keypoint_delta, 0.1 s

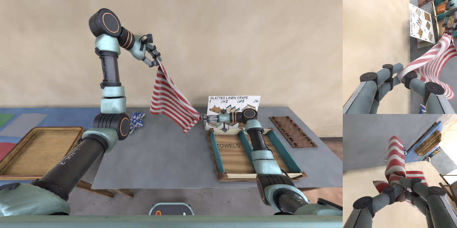R 197 542 452, -87 39 30, -48 -53 -70, 0, tips 0 -4 142, 12 7 145, -12 7 145. L -67 231 551, 57 64 50, 0 62 -79, 0, tips 0 5 145, 12 -2 147, -12 -1 147. Base. Head 0 48. Camera 852, 0 74 67, 100 0 0

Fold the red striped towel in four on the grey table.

R500500500t500519487i500483491m500482491 L500500500500502496500497503t500471480i500524486m500524485 B500500500
